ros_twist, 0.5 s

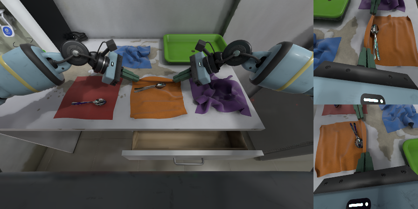R 576 -84 161, 14 76 -63, 98 0 21, 2. L 580 88 160, 14 -76 -64, -98 0 -21, 2. Base. Head 0 57. Camera 234 0 496, 54 0 -84, 0 -100 0

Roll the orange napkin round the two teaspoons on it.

right_twist: {linear: {x: -0.032, y: -0.001, z: 0.001}, angular: {x: 0.00, y: -0.22, z: 0.00}}
right_gripper: {position: 0.004}
left_twist: {linear: {x: -0.033, y: 0.000, z: 0.001}, angular: {x: 0.00, y: -0.22, z: 0.00}}
left_gripper: {position: 0.004}
cmd_vel: {linear: {x: 0.000, y: 0.000}, angular: {z: 0.000}}
head: {pan: 0.00, tilt: 0.00}
